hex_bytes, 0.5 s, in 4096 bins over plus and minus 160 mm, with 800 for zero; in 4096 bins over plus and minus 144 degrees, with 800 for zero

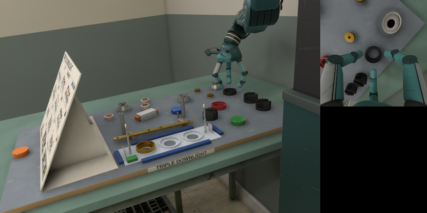R 236 340 1054, 0 100 0, 94 0 35, 60, tips 0 -38 152, 33 19 153, -33 19 153. Base. Camera 1219, -4 36 93, 99 11 0

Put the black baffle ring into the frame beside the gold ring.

7FC8028FA800800800989800800800800800800800800800800800800
